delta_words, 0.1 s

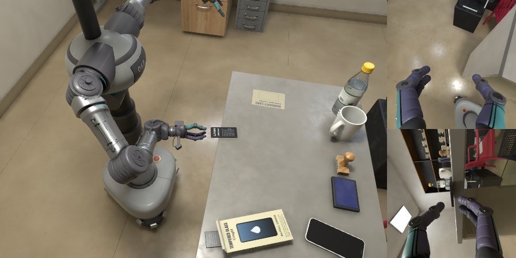R 35 790 588, 100 0 -1, 0 100 0, 19, tips 0 -16 96, 8 15 97, -8 15 97. L 115 641 1100, 58 81 8, 13 0 -99, 60, tips 0 36 96, 8 -35 97, -8 -35 97. Camera 1654, 0 80 60, 100 0 0

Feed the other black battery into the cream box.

R right 17 tipaway 0 close 4t500502499i500498500m500498500 L right 0 open 1t500499500i500500500m500500500
